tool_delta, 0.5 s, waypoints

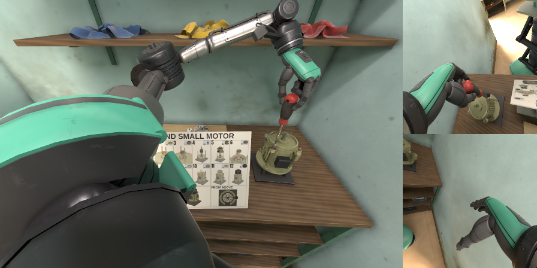R 419 100 -261, 0 100 0, 76 0 66, 96, tips 15 -12 123, 21 106 124, 4 106 125, -13 107 122, -28 104 102. L 253 198 380, 1 100 0, -56 0 83, 14, tips 12 -27 124, 15 -66 125, 7 -45 63, -10 -43 56, -22 -42 51. Base. Head 57 39. Camera 581, 0 63 77, 100 1 0

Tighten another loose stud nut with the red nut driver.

R500501500 L500500501504499482486t505463484i507538481m500500500r500500501l501501501 B500500500 E500500
